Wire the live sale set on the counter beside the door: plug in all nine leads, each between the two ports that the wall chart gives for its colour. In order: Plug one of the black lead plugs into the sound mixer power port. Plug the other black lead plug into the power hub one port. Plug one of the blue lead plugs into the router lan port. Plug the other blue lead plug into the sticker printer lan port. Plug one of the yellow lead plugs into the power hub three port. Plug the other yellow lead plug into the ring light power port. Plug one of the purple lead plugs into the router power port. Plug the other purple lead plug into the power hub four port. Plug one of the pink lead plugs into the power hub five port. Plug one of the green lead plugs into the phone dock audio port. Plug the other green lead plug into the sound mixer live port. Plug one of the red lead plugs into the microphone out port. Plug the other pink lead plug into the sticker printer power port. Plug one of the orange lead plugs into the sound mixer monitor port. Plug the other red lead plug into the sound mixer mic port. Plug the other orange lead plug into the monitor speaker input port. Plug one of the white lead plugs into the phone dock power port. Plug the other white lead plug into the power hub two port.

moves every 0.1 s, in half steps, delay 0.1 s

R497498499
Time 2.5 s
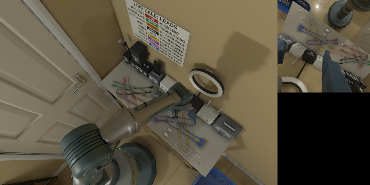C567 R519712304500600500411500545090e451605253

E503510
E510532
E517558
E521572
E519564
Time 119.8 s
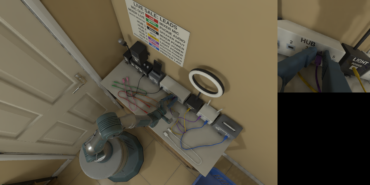C567 R530782351570522568571490430020e437690284

R482456486
R466448496500494500500
R444446511501488502500
R413452524501480508500
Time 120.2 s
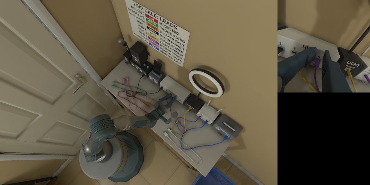C567 R526774350569522569572490431020e429685280

R386456532500474511540
R371464534496472510540
R367470536492470512540
R366476538489470511531
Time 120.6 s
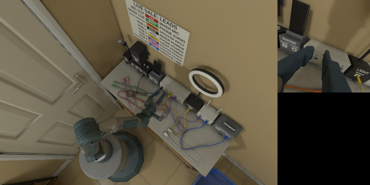C567 R504765355556526579582494443039e413677275

R365478535489470509500
R365482534488468507500
R363484534487468505500
R364490535486468502500
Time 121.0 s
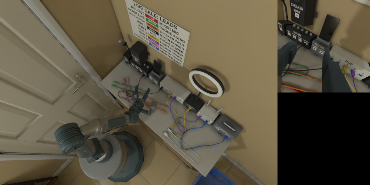C567 R477761363537536586592496462070e396673268

R364492535484466502500
R368498534482466501500
R377502530480468498500
R403510521482474499500
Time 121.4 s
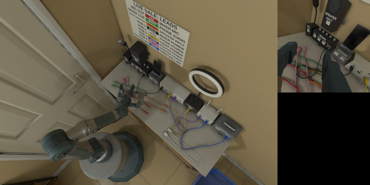C567 R449760370518546587598493484070e385672261

R434514515484482500500
R467512508490490499500
R488504501
hold
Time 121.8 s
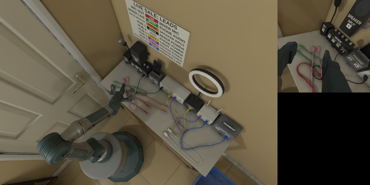C567 R435763373508555583600491497070e383672258

R498498498
R498496502502498500470
R497490514506492499500
R493486527512486499500
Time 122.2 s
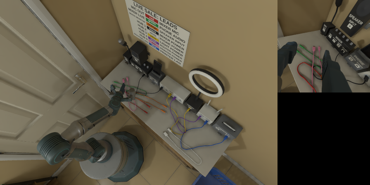C567 R434763373507555583600491498070e383672258

R490504545516480500500
R488528559516478503500
R487552567516478503500
R487564567515478504500
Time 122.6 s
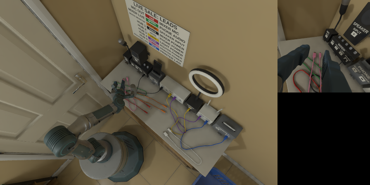C567 R432764382496548588599491510040e391673268

R486572560516482503500
R488572553516486502500
R492562538515492500500
R495548522511496500500
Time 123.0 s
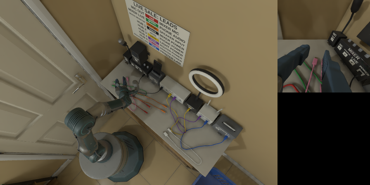C567 R430779395483538591597491522040e407679290

R496524509
R499506502503500499500
hold
R499498497
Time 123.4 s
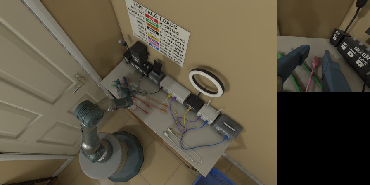C567 R429785399481533592597490523040e412684298

hold
hold
R492516507500496500484
R486534513500494500500
R488540514
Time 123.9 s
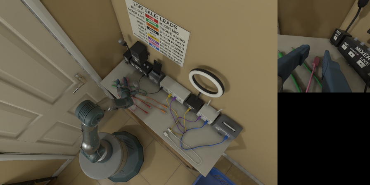C567 R429788399480533592596490525040e413684299

R494530506
R497522501
R498518499
R500516500499500497462
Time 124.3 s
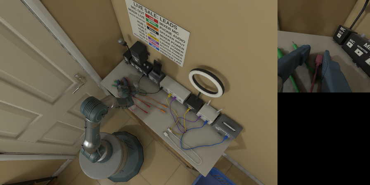C567 R427793401478532592596492526033e416688305

R509514500
hold
hold
hold
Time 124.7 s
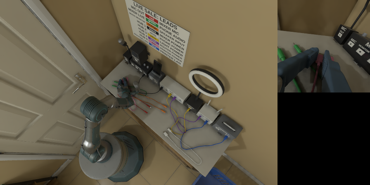C567 R427794401478533592596492526015e417689306

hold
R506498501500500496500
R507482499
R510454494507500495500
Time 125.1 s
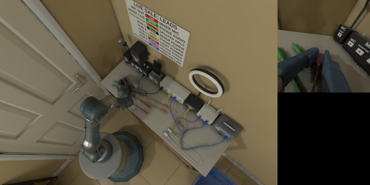C567 R427793401479534592596491526015e416688305

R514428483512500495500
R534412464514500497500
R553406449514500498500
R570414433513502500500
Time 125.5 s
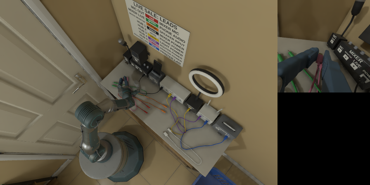C567 R433779397479527594596486525016e414683297

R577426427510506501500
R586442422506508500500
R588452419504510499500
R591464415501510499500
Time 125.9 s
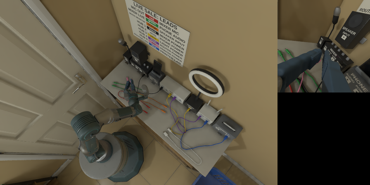C567 R450765381483522596597485520000e413679283

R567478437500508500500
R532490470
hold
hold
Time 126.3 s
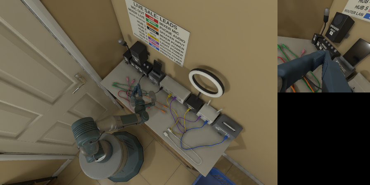C567 R461761371487522597597485516000e414678276

hold
hold
R494490503489502500540
R492484506476504502500
R489486507468508502500
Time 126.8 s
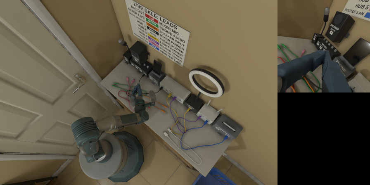C567 R461761371488524596598485516001e412677276

R490496508464514501500
R490504511463518502500
R489508513467518503500
R490512514471520500500
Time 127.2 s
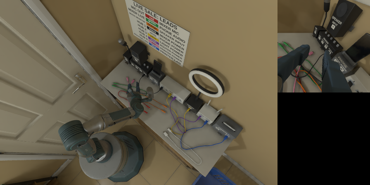C567 R459760373495547588599491510040e400674271

R491514514474522499500
R490514515476524496500
R488514515481526494500
R487518517484528493500
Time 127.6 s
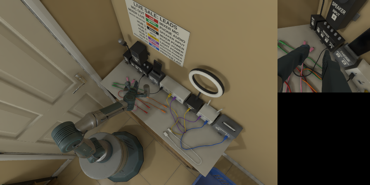C567 R458763376508563577600491497040e395673270

R487520518490528492500
R486524520494528490500
R485526521498530490500
R486526523501528488500
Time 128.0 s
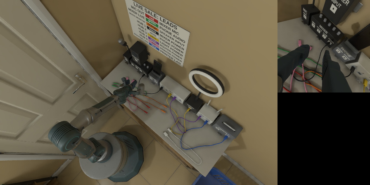C567 R455768381527568568596484477040e392673271

R486528522503528488500
R487528520508526487500
R487524520512522486500
R489520518514518487500
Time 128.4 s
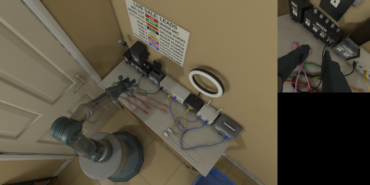C567 R453774386546563562588477458040e393674278

R491520516516516489500
R491520514520512489500
R491520514523508493500
R491516512527506494500
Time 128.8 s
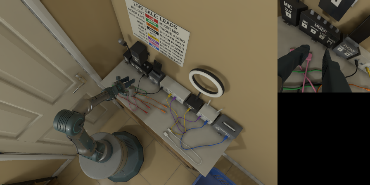C567 R451779390559551563580476445040e393676288

R492518510528504497500
R492520510527502499500
R496520507523500502500
R497510503
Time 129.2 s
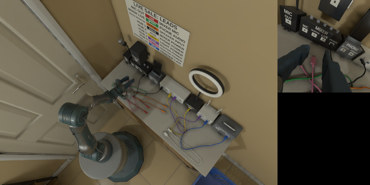C567 R449784393562537569578485439040e395680298

R499502498506500500500
hold
hold
hold
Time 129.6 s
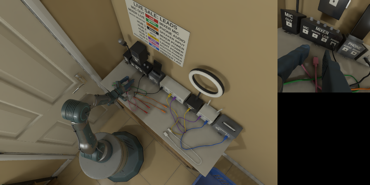C567 R449785393562533572578490438040e396682302

hold
R501498497
R503496497
hold
hold
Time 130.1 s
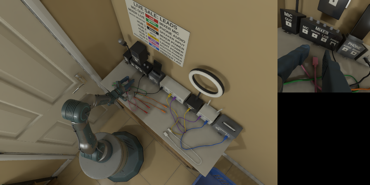C567 R449785393562533572578490438040e396682302

hold
R500496496488502498500
R502492495478506498500
R501490496474506499500
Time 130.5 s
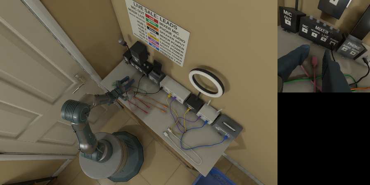C567 R449785393563536569577486438040e396681301

R501492496475504502500
R501494496476500505500
R499494496477498509500
R499494498480498510500
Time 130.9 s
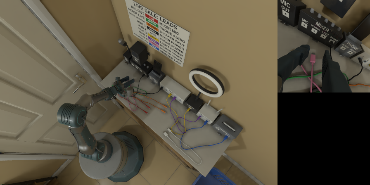C567 R450784392563548560576476440040e394679296

R499496498482496511500
R499496498485494513500
R501496496486492515500
R499496498488490516500
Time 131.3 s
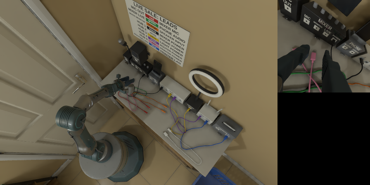C567 R449783392557561556580475446040e394678292

R499496498493486517500
R497496499498482520500
R498496501500478521500
R499496503505474522500
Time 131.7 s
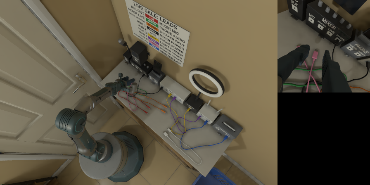C567 R449783392542570558588483456040e395676288

R498498501506474521500
R498502499509474518500
R498502501515476515500
R499500502518480512500
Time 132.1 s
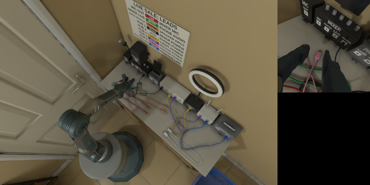C567 R449783393520571568596498473040e399676286

R499500502517482508500
R499500502517486504500
R500500500519490502500
R500500500520492497500
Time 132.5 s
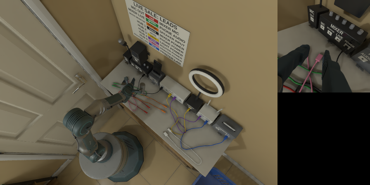C567 R449784394508562578599506485040e404678287

R500500500521494495500
R500502502521496491500
R502502500520496490500
R502502500520498486500
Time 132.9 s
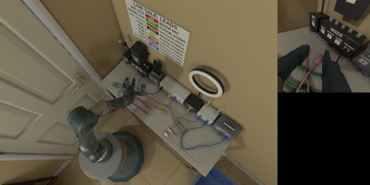C567 R449784394507550586599503490040e407679289

R502502500520500485500
R500504500518504482500
R502502500515504481500
R500500500510504486500
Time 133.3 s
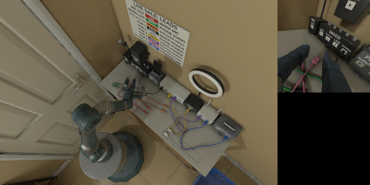C567 R450785394513537592599493489040e411681293

hold
hold
R498498498
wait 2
R497516510500500500489
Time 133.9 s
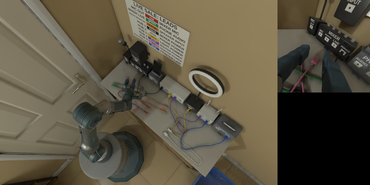C567 R450786394516533593599489487040e411682295

R493534519
R493538519
R497528510
R498520502
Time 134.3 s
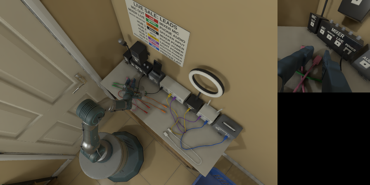C567 R449791397516534593599490487029e414686301

R500516500500500500471
R500516500
hold
hold
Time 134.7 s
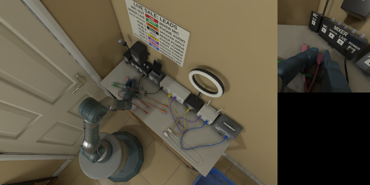C567 R448793398515533593599490487016e416687304

hold
hold
R504498497
R506482497
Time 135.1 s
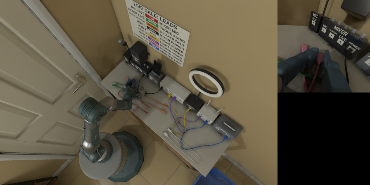C567 R448793398515533593599491488015e416687304

R505454489504498497500
R503426474513496496500
R511408453517494495500
R526402434519492496500
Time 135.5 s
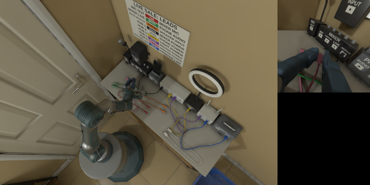C567 R450783395514529595599489488015e413684297

R543406418517492498500
R555420409513494498500
R565436406510496498500
R571452403
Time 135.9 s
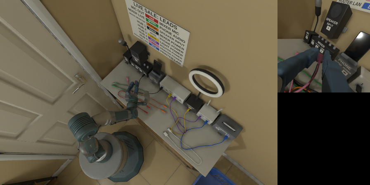C567 R460766377510518598599488492015e410678281

R577464401503498499500
R581474401500496500500
R586486405496494502500
R585494409492490502500
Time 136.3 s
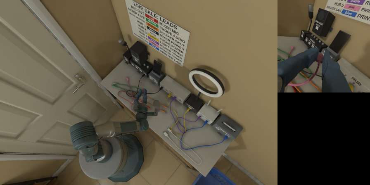C567 R476759357507517598599487495015e412677272

R582502418487486502500
R573508428486482501500
R559512445484478501500
R543510461484478501500
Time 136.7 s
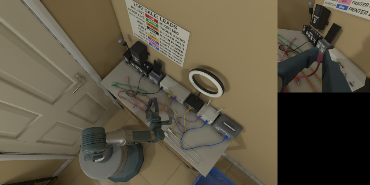C567 R492760341496526596599489507015e423680267

R524506478489486499500
hold
hold
hold
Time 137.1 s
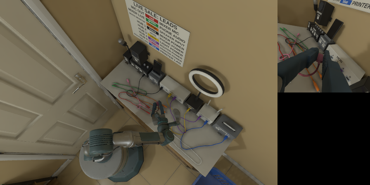C567 R497762337488532594598490516015e431683266

hold
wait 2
R496498500
hold
hold
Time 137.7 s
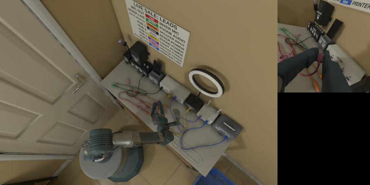C567 R497762337488532594598490516015e431683266

hold
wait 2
B500499500
B498493500
R498496499 B495483500
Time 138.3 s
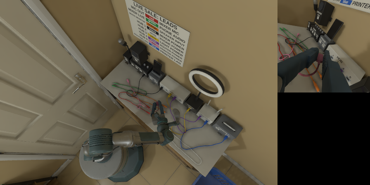C567 R497762337488532594598490516015e431683266

B492472500
B489462500
B486453500
B484445500
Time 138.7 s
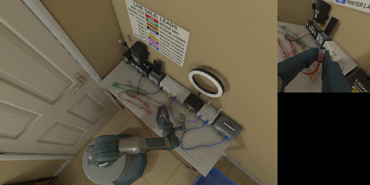C567 R507762328488532594598490516015e438683258

B483439500
R498498499 B482435499
B481433499
B481433500
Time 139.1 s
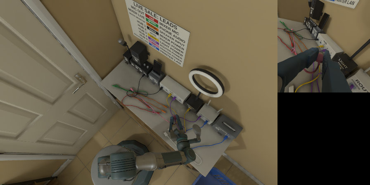C567 R526762309488532594598490516015e457683241

B481435500
B482439500
B484444500
B486451500
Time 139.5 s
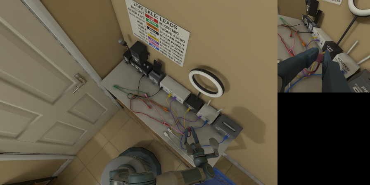C567 R546762290488532594598490516015e478683222

B489460500
B492470500
R496496500498500499500 B495481500
hold
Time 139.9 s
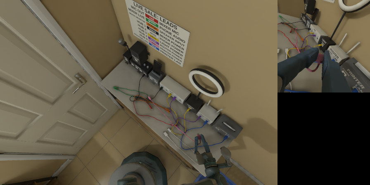C567 R558762280488532594598490516015e491683209

hold
R497498501
hold
hold
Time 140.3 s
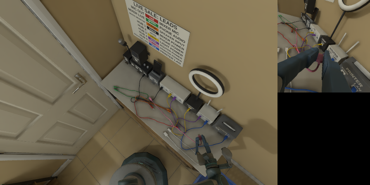C567 R559762279488533594598490516015e492683208

hold
hold
hold
hold
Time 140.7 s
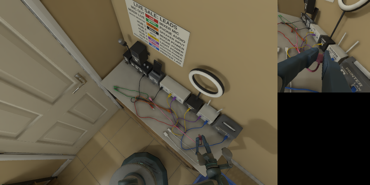C567 R559762279488533594598490516015e492683208

hold
hold
hold
hold
